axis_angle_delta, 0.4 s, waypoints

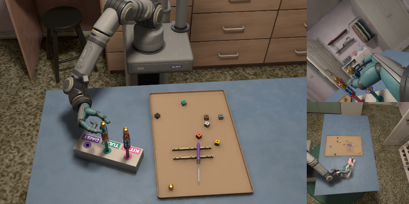R 632 -180 1002, 53 84 -4, 85 -53 0, 19, tips 13 17 104, 13 61 105, 6 37 57. Base. Camera 1371 -81 1852, -70 5 -71, 8 100 0

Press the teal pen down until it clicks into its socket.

position: -0.1 0.0 1.0; rotation: -0.65 0.76 -0.05 1.0; gripper: 2.0; thumb: -0.1 0.0 0.0; index: -0.1 0.2 0.0; middle: -0.1 0.0 0.5
